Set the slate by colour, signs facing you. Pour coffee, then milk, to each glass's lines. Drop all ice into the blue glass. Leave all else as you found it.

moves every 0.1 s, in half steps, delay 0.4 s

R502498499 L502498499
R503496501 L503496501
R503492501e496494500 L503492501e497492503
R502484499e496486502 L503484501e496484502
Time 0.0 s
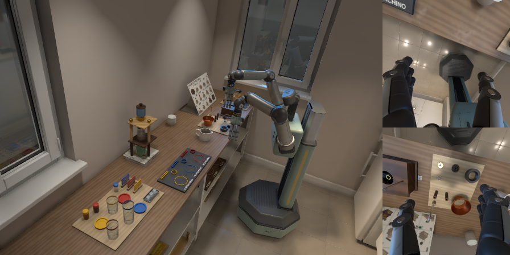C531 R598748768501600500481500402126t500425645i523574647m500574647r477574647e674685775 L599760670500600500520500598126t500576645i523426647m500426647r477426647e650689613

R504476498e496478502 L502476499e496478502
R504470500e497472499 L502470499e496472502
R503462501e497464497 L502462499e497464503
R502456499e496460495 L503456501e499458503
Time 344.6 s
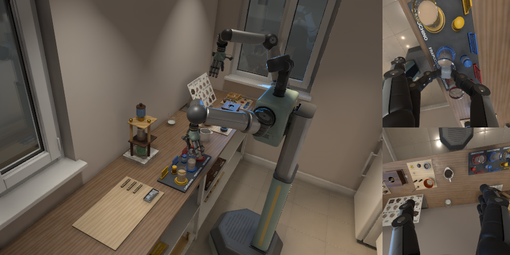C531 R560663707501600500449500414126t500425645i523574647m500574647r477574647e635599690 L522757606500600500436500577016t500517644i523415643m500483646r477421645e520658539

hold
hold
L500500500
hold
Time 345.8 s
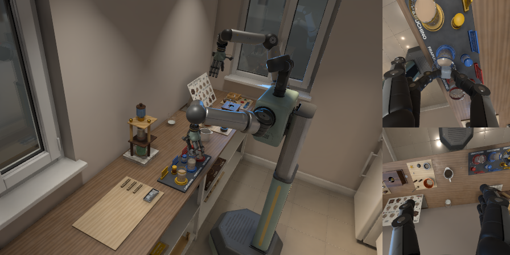C531 R560663707501600500449500414126t500425645i523574647m500574647r477574647e635599690 L523758607500600499437501577016t500517644i523415643m500483646r477421645e519658539

Lt500498499m500503499
Lt500501500m500499500r500499500
Lr500499500
Lt500501500
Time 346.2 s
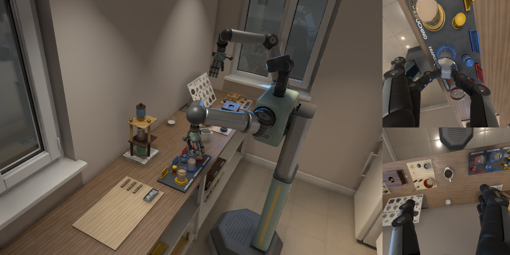C531 R560663707501600500449500414126t500425645i523574647m500574647r477574647e635599690 L523759606500600500437500577016t500517644i523415643m500483646r477421645e519659539

Lt500501500m500499500
Lt500503500m500497500
Lt500504500m500496500
Lt500504500i500491494m500497500r500489494
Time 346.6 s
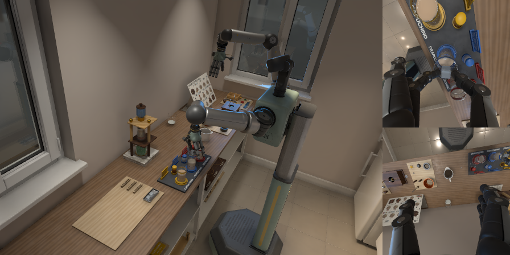C531 R560663707501600500449500414126t500425645i523574647m500574647r477574647e635599690 L524759606500600500437501577020t500519645i523415643m500482646r477421645e519659539

Lt500503500r500486492
L502498499i500491494r500486492
L502492499i500492494r500487491
L497484499t500501500i500493494r500490492
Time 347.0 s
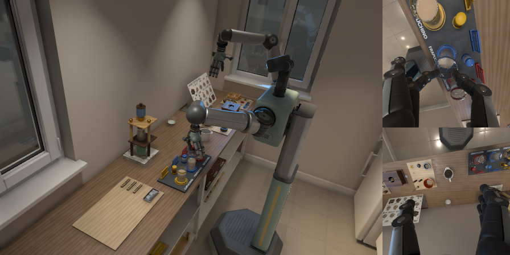C531 R560663707501600500449500414126t500425645i523574647m500574647r477574647e635599690 L524759606500600499437501577025t500521645i523415642m500479646r477421645e519659539

L487480488500498500500r500494495
L474480474500496500500t500499500i500495495m500501500r500496496
L460488454500492500500t500498499m500503499r500497497
L446496436500488500500t500494499i500497497m500508498r500501500e516504444
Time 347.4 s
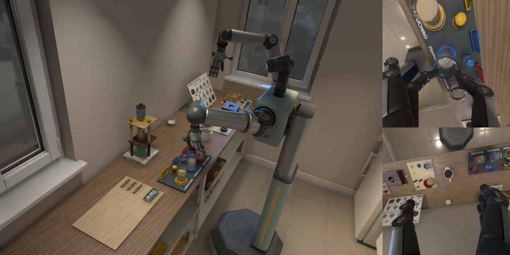C531 R560663707501600500449500414126t500425645i523574647m500574647r477574647e635599690 L523758606500600500437500577028t500524645i523404635m500478646r477403634e520658539

L433508421500486500500t500499500i500494495m500501500r500497497e519510436
L429518415501486502500t500497499i500495496m500504499r500497497e521520440
L427526411501484502500t500502501i500496497m500497502e521520446
L427530411500484500500i500497497m500497501
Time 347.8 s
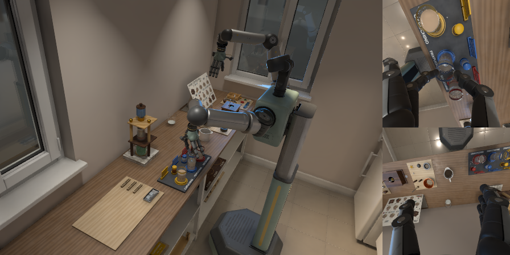C531 R560663707501600500449500414126t500425645i523574647m500574647r477574647e635599691 L516755599500600500433501575026t500523644i523403634m500479646r477401632e522658529

L429534415500486500500
L431540416498486501500
L435540421499486503500
L439542425499488503500
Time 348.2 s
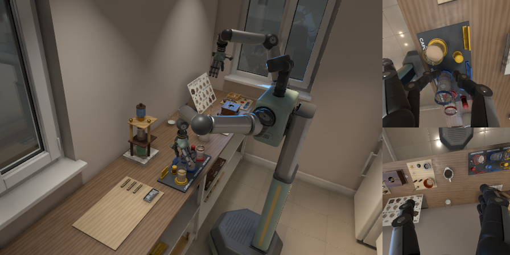C531 R560663707501600500449500414126t500425645i523574647m500574647r477574647e635599690 L500759581500600500425500567022t500521644i523399631m500482646r477402634e527662516

L443544430499488503500
L445544434501488502500
L448546435501488502500
L450546441499490503500e487532516
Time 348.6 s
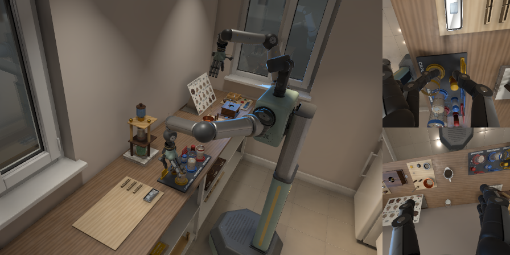C531 R560663707501600500449500414126t500425645i523574647m500574647r477574647e635599691 L485768563501600500419500558026t500522645i523397629m500479646r477403634e529667511

L458542450499492503500e488536518
L470538463499494503500e486532519
L485526478501496502500
L494516490
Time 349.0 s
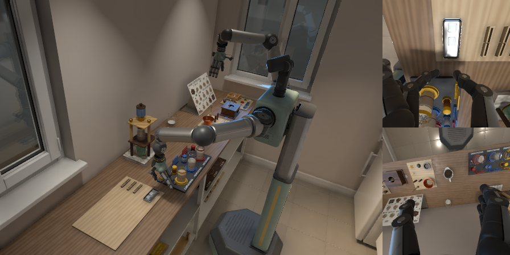C531 R560663707501600500449500414126t500425645i523574647m500574647r477574647e635599691 L472779548501600501414500551026t500522645i523397629m500479646r477403634e528673513

hold
L503500501498500501500
hold
hold
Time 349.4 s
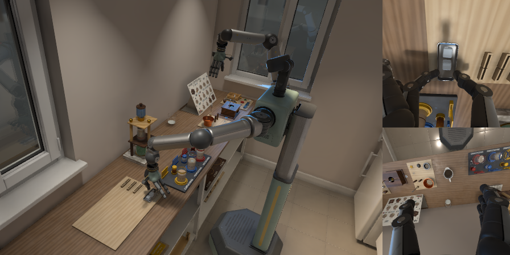C531 R560663707501600500449500414126t500425645i523574647m500574647r477574647e635599691 L466787541500600501412500548026t500522645i523397629m500479646r477403634e526678515

hold
L503500501500496500500
L503504501500494500500
L503508501
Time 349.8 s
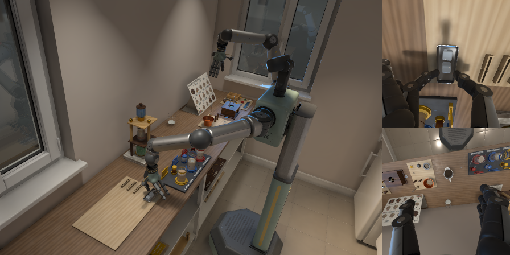C531 R560663707501600500449500414126t500425645i523574647m500574647r477574647e635599691 L466787541500600500412500548026t500522645i523397629m500479646r477403634e526678516

L503508501
L503508501
L503508501
L503506501
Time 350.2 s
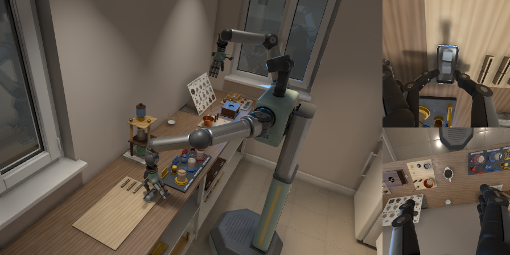C531 R560663707501600500449500414126t500425645i523574647m500574647r477574647e635599691 L466788541500600500411500545026t500522645i523397629m500479646r477403634e526679517

L503502501
L503502501
L504502500
L504504500
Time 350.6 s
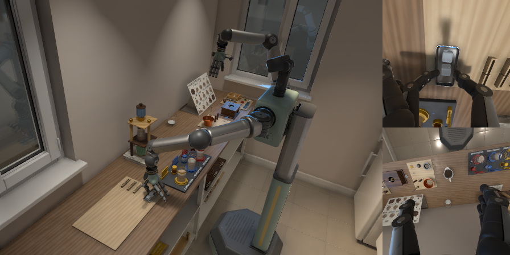C531 R560663707501600500449500414126t500425645i523574647m500574647r477574647e635599691 L466791541500600500411500545026t500522645i523397629m500479646r477403634e526680517

L502504499
L502502499
L504502500
L504504500
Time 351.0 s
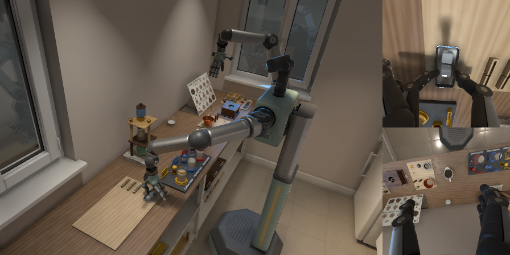C531 R560663707501600500449500414126t500425645i523574647m500574647r477574647e635599691 L466792541500600500411500545026t500522645i523397629m500479646r477403634e525680518

L503496501
hold
L502498499
hold
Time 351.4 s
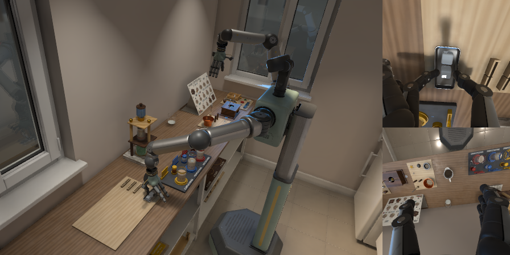C531 R560663707501600500449500414126t500425645i523574647m500574647r477574647e635599691 L466793541500600500411500545025t500522645i523397629m500479646r477403634e525681518

hold
L504498500
hold
hold
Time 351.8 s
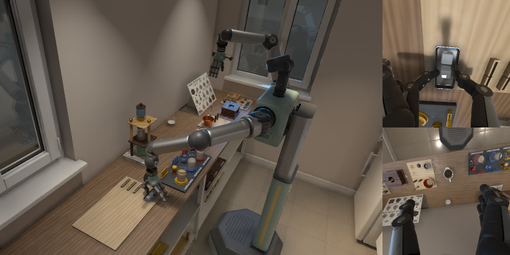C531 R560663707501600500449500414126t500425645i523574647m500574647r477574647e635599691 L466793541500600500411500545026t500522645i523397629m500479646r477403634e525681518

L503496501t500498500m500501500r500495495
Lt500495500m500504500
Lt500495500
Lt500495500m500504500
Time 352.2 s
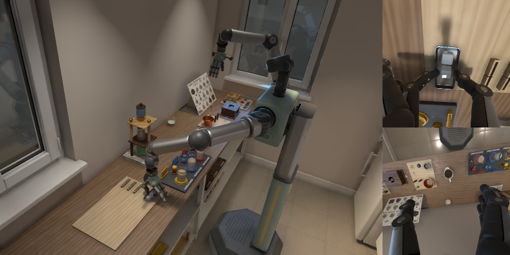C531 R560663707501600500449500414126t500425645i523574647m500574647r477574647e635599691 L466793541500600500411500545026t500523645i523397629m500479646r477403634e525681518

Lt500498499m500502499
Lt500496498i500503502m500507498r500497497
Lt500493497i500506505m500511496r500501500
Lt500492497i500506505m500512495r500503503
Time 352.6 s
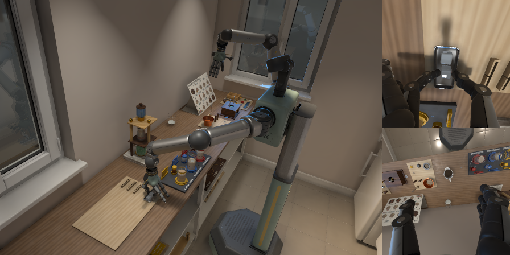C531 R560663707501600500449500414126t500425645i523574647m500574647r477574647e635599691 L466792541500600500411500545020t500519645i523397629m500482646r477402633e525680518

Lt500492497i500506505m500512495r500504503
L504492500i500506505m500512496r500504503
L504484500i500507505m500511496
L503476501i500507504r500504503
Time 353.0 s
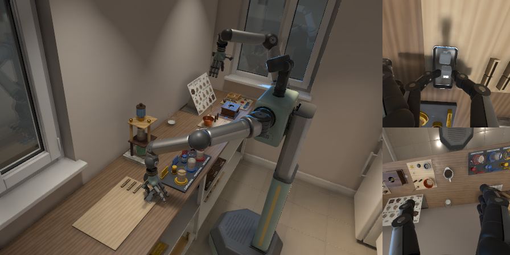C531 R560663707501600500449500414126t500425645i523574647m500574647r477574647e635599691 L466792541500600500411500545017t500518644i523401632m500484646r477405636e525680518

L503472501i500507504r500502502
L503470501i500507504
L503472501i500507504
L503482501i500507504
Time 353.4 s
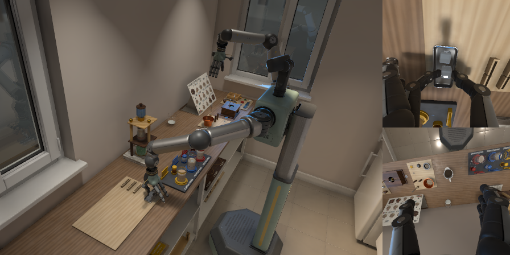C531 R560663707501600500449500414126t500425645i523574647m500574647r477574647e635599691 L466791541500600500411500545017t500518644i523408638m500484646r477409639e526679517

Li500507503
hold
hold
L510490509
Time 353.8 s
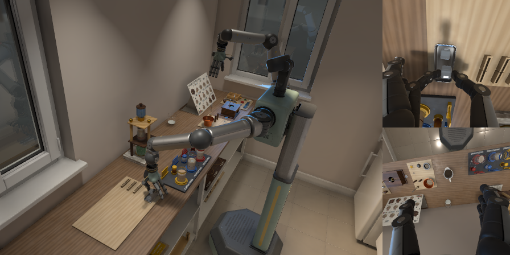C531 R560663707501600500449500414126t500425645i523574647m500574647r477574647e635599691 L466786541500600500411500545017t500518644i523416642m500484646r477412641e526677515

L518480518500502500500
L531468535500506500500
L546458548498510501500
L557452561500512500500
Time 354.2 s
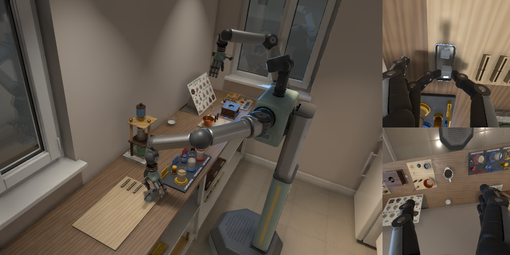C531 R560663707501600500449500414126t500425645i523574647m500574647r477574647e635599691 L466785541500600500411500545017t500518644i523423645m500484646r477412641e527677515

L561448566500512500500
L563450569500512500500
L567452574499512498500e496478506
L571452579499514498500e491478515
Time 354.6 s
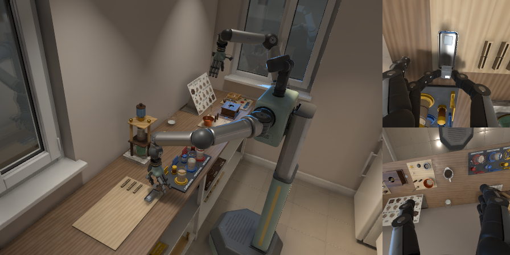C531 R560663707501600500449500414126t500425645i523574647m500574647r477574647e635599691 L472779548500600500413500549017t500518644i523423645m500484646r477412641e528675512

L573454583499516498500e485480528
L580456590501516497500e482468535
L583460592502516499500e479462550
L583462592500518500500e476464557
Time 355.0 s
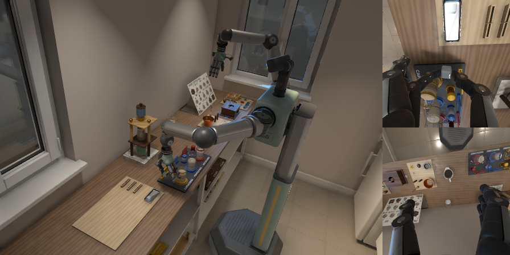C531 R560663707501600500449500414126t500425645i523574647m500574647r477574647e635599691 L487768565499600499418500558016t500518644i523423645m500484646r477412641e529670511

L583468592499518498500e475458571
L579478589499516498500e475464577
L574488580500514500500e478480574
L559502565502512499500e483496563
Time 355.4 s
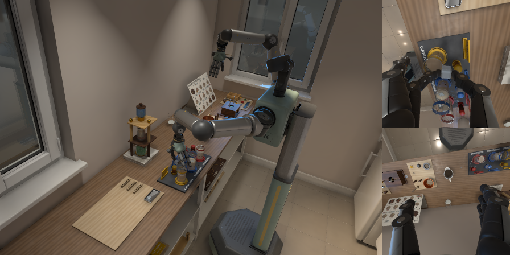C531 R560663707501600500449500414126t500425645i523574647m500574647r477574647e635599691 L504759584499600500426500567016t500518644i523423645m500484646r477412641e525662520

L542516544502508499500
L524518523
L510514509500502500500
L503508501
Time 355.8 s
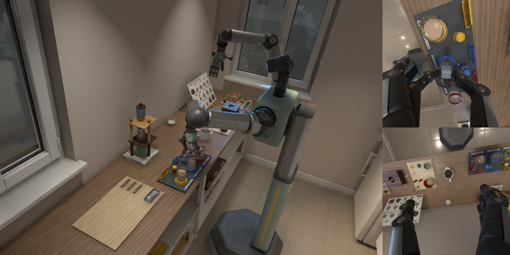C531 R560663707501600500449500414126t500425645i523574647m500574647r477574647e634599690 L520755602499600499435500576016t500518644i523423645m500484646r477412641e521657536

hold
L502498499
hold
Lt500494498m500509497r500499499
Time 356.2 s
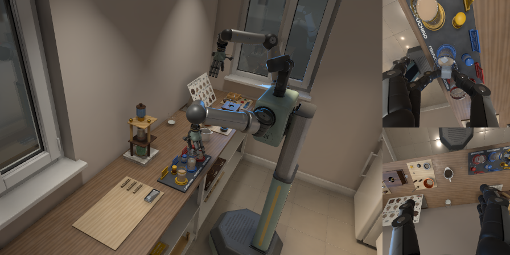C531 R560663707501600500449500414126t500425645i523574647m500574647r477574647e635599690 L524759607500600499437500578016t500518644i523423645m500484646r477412641e519659540

Lt500498499m500503499r500499500
Lt500501500m500499500
Lr500499499
Lt500501500
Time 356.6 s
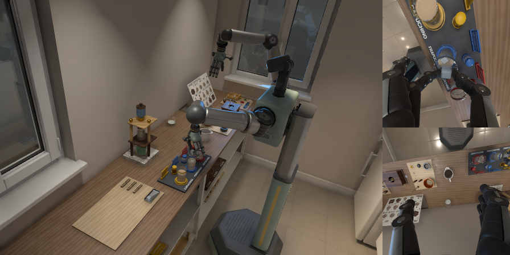C531 R560663707501600500449500414126t500425645i523574647m500574647r477574647e635599690 L524759607500600499437500578016t500518644i523423645m500484646r477412641e519659540

Lt500501500m500499500
Lt500504500i500498499m500497500r500499499
Lt500504500m500497500
Li500489494m500497500r500493496
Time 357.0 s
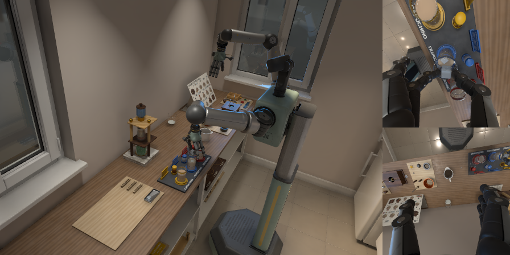C531 R560663707501600500449500414126t500425645i523574647m500574647r477574647e635599690 L524759607500600499437500578020t500519644i523423645m500482646r477413641e519659540

Li500483491r500490493
Lr500489492
L502492499t500501500i500486491r500491493
L501486497500498500500i500491493m500499500
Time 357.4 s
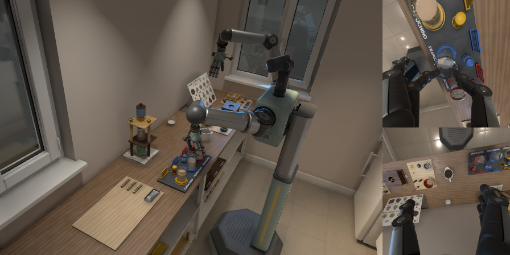C531 R560663707501600500449500414126t500425645i523574647m500574647r477574647e635599690 L524759607500600499437500578025t500522645i523421644m500479646r477412640e519659540

L493480488500490500500r500497497
L484480476500482500500t500499500i500496497m500501500r500498498
L471484460500472500500t500498499i500499499m500504499r500499499
L459492448500462500500t500499500i500499499m500501500
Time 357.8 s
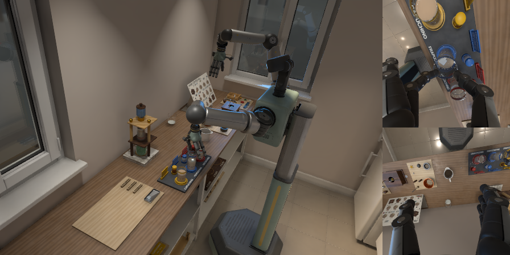C531 R560663707501600500449500414126t500425645i523574647m500574647r477574647e635599690 L524758606500600499437500578028t500523645i523404635m500478646r477401632e519659539

L451502438500454500500t500499500i500499499m500502500
L447508433500450500500t500496499i500501500m500506498r500500499e517512448
L448512435500450500500t500501500i500498498m500500501r500498498e517512452
L446512436500450500500t500501501i500496497m500498501r500496496e517514456
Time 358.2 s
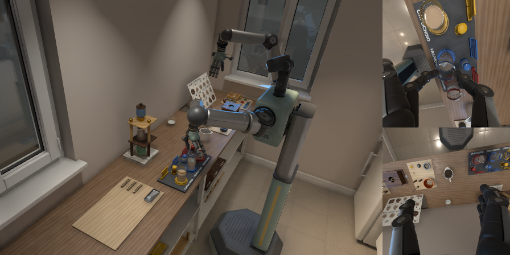C531 R560663707501600500449500414126t500425645i523574647m500574647r477574647e635599690 L518755600500600500425500566026t500523644i523399631m500480646r477400631e522659530

L448516435498450501500t500501501i500497498r500497498
L448518435498450501500i500497497
L446522431499448503500r500497497
L447522433499448503500i500498498
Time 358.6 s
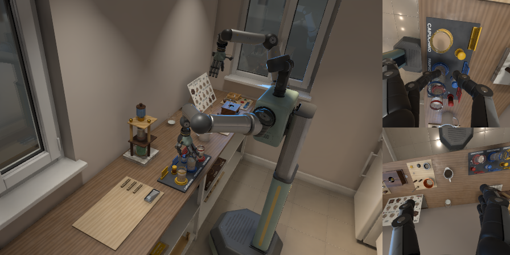C531 R560663707501600500449500414126t500425645i523574647m500574647r477574647e635599691 L506757586501600500406501534022t500522644i523401633m500482646r477401633e526662518

L444524432498448501500
L444526432500448500500
L443532430501446502500e503512492
Re493502499 L443538430499446503500
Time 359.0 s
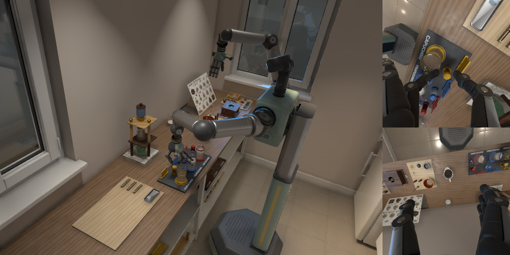C531 R560663707501600500449500414126t500425645i523574647m500574647r477574647e635599691 L496761573501600500400501501026t500522645i523400631m500479647r477399631e529665513

L443542430499446503500
L446546431498448501500
L445546434499450503500
L449548439499452503500e482520529
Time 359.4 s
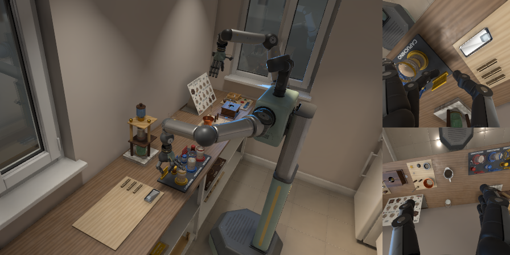C531 R560663707501600500449500414126t500425645i523574647m500574647r477574647e635599691 L483767558501600501407501462026t500522645i523399631m500479647r477397629e531669509

L460542449499460503500
L469534461499472503500
L484524476500482500500
L494514490500492500500
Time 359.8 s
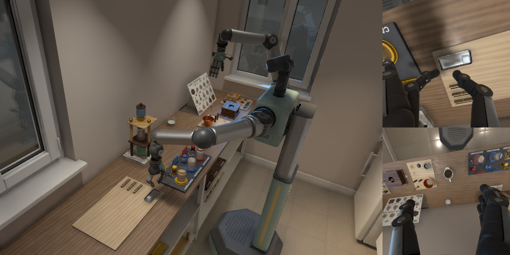C531 R560663707501600500449500414126t500425645i523574647m500574647r477574647e635599691 L469779541501600500433501426026t500522645i523399631m500479647r477397629e528675513

L501506497
hold
hold
hold
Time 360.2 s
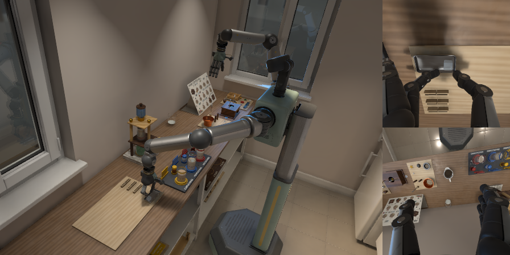C531 R560663707501600500449500414126t500425645i523574647m500574647r477574647e635599691 L462787534501600501449501414026t500522645i523399631m500479647r477397629e526678517

hold
hold
L503496501
L503496503
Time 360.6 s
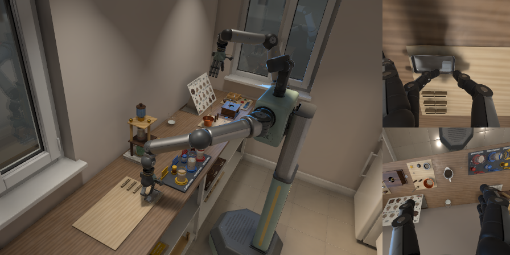C531 R560663707501600500449500414126t500425645i523574647m500574647r477574647e635599691 L462787534501600500449501414026t500522645i523399631m500479647r477397629e526679517

hold
hold
hold
L504498498500498500500
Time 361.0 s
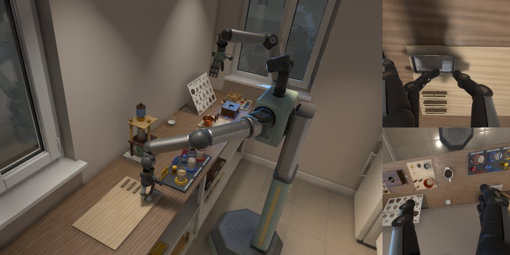C531 R560663707501600500449500414126t500425645i523574647m500574647r477574647e635599691 L462787534501600500449501414026t500522645i523399631m500479647r477397629e526678517

L506502498501496502500
L507506497499494503500
L507508497
L504508500
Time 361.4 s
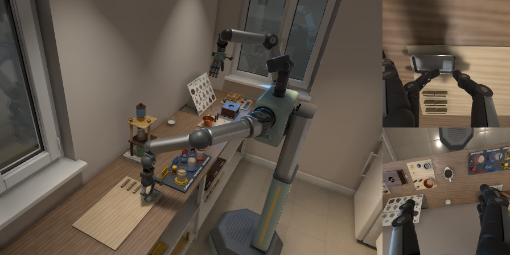C531 R560663707501600500449500414126t500425645i523574647m500574647r477574647e635599691 L462787534501600500449501414026t500522645i523399631m500479647r477397629e526679517

L503508501
L503508501
L503506501
L503502501
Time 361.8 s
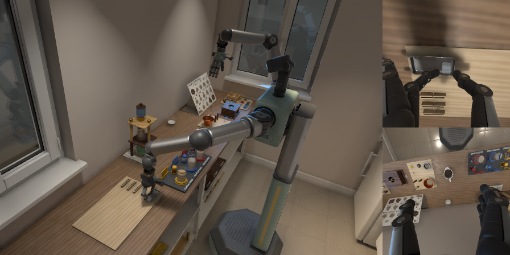C531 R560663707501600500449500414126t500425645i523574647m500574647r477574647e635599691 L463789533500600500451500413026t500522645i523399631m500479647r477397629e526679516

L504502500
L504502500
L504504500
L503504501
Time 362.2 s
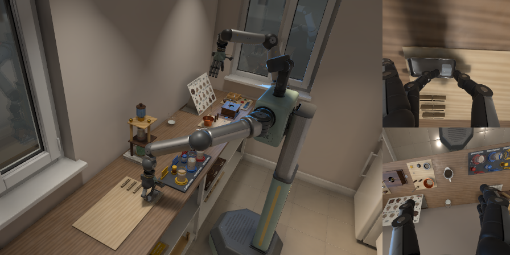C531 R560663707501600500449500414126t500425645i523574647m500574647r477574647e635599691 L463791533500600500451500413026t500522645i523399631m500479647r477397629e526680517

L503502501
L503502501
L503502501
L503496501
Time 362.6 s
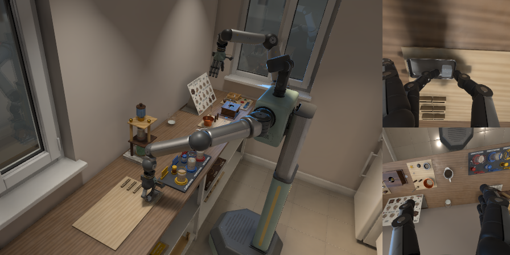C531 R560663707501600500449500414126t500425645i523574647m500574647r477574647e635599691 L463792533500600500451500413026t500522645i523399631m500479647r477397629e526681517

Lt500501500
hold
hold
hold
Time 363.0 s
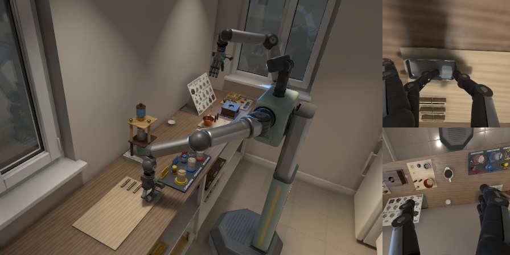C531 R560663707501600500449500414126t500425645i523574647m500574647r477574647e635599691 L463793533499600500451500413025t500522645i523399631m500479647r477397629e526681517

hold
Lt500499500i500498498m500501500
Lt500496500m500505500
hold
